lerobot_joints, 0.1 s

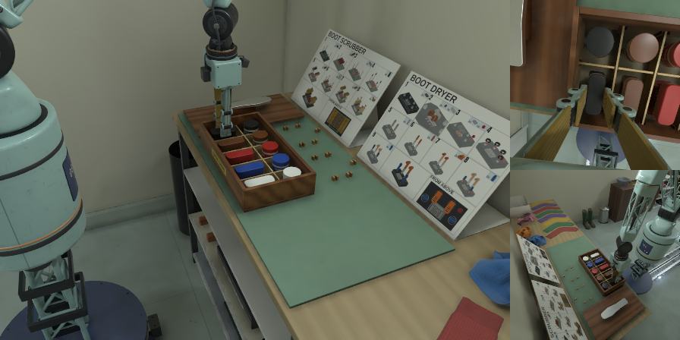R joints -9 44 130 41 6 -31, 601 114 881, 0 7 -100, -1 -100 -7, 33. Torso joints 222. Base. Camera 229 -1028 1525, 32 76 -56, 92 -39 0
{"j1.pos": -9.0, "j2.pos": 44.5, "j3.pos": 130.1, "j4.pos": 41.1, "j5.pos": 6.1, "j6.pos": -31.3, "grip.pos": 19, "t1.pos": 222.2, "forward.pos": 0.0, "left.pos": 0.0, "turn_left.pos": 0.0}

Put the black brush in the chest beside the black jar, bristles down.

{"j1.pos": -9.0, "j2.pos": 44.7, "j3.pos": 130.1, "j4.pos": 43.2, "j5.pos": 5.8, "j6.pos": -33.5, "grip.pos": 0, "t1.pos": 222.3, "forward.pos": -0.1, "left.pos": 0.1, "turn_left.pos": 0.0}
